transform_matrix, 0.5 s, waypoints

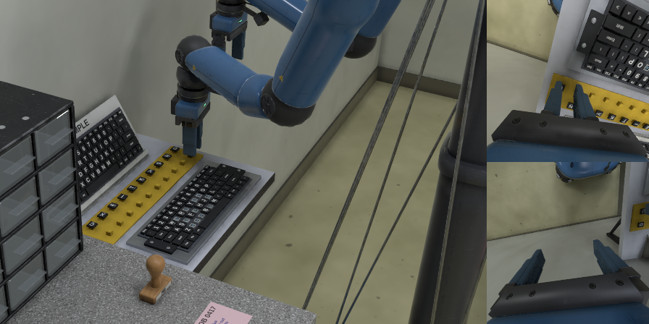R 511 -260 146, 0 0 -100, 0 100 0, 94. L 479 -20 42, 0 0 -100, -15 99 0, 25. Base. Camera -233 1360 952, 33 -79 -52, -91 -42 5
right matrix: -1.000 0.000 0.000 0.511 0.000 1.000 -0.001 -0.260 0.000 -0.001 -1.000 0.146; gripper: 0.094
left matrix: -0.988 -0.153 -0.001 0.479 -0.153 0.988 0.002 -0.020 0.001 0.002 -1.000 0.042; gripper: 0.025
base: 0.000 0.000 0.000

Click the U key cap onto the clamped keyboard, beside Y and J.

right matrix: -1.000 0.000 0.000 0.511 0.000 1.000 0.000 -0.260 0.000 0.000 -1.000 0.146
left matrix: -1.000 -0.009 0.004 0.489 -0.009 1.000 -0.004 -0.032 -0.004 -0.004 -1.000 0.040
